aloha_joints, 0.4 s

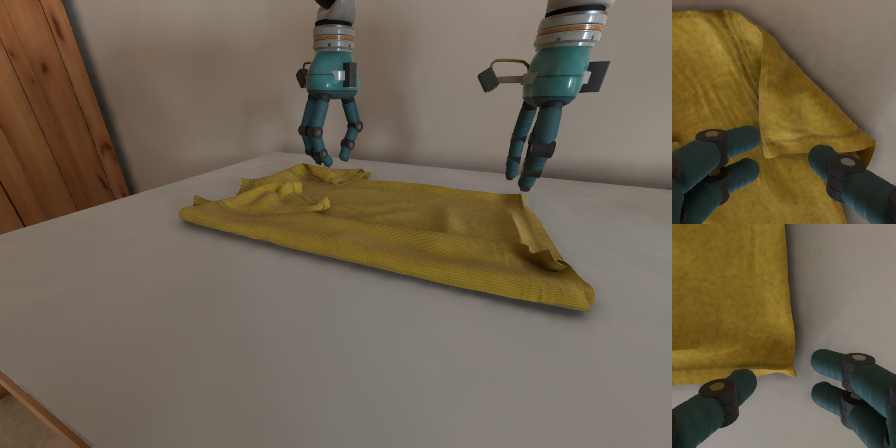R joints 122 34 -98 59 110 -77 48, 623 -52 847, 0 0 -100, 100 -1 0, 34, tips 0 -26 146, 12 25 147, -12 25 147. L joints 120 60 -101 77 -72 74 15, 606 231 854, 0 0 -100, 92 -40 0, 30, tips 0 24 146, 12 -23 146, -12 -23 147. Torso joints 391. Base. Head 24 26. Camera 180 37 947, 82 37 -44, 41 -91 0
[2.101, 1.054, -1.763, 1.348, -1.256, 1.295, 0.258, 0.24, 0.000, 0.024, 0.146, 0.012, -0.023, 0.146, -0.012, -0.023, 0.147, 2.126, 0.593, -1.708, 1.025, 1.911, -1.347, 0.837, 0.27, 0.000, -0.026, 0.146, 0.012, 0.025, 0.147, -0.012, 0.025, 0.147, 0.391, 0.000, 0.000, 0.000, 0.419, 0.451]

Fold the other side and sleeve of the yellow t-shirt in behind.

[2.096, 1.048, -1.798, 1.347, -1.249, 1.255, 0.266, 0.24, 0.000, 0.024, 0.146, 0.012, -0.023, 0.146, -0.012, -0.023, 0.146, 2.109, 0.591, -1.711, 1.032, 1.899, -1.329, 0.844, 0.27, 0.000, -0.026, 0.146, 0.012, 0.025, 0.147, -0.012, 0.025, 0.147, 0.391, 0.000, 0.000, 0.000, 0.419, 0.451]
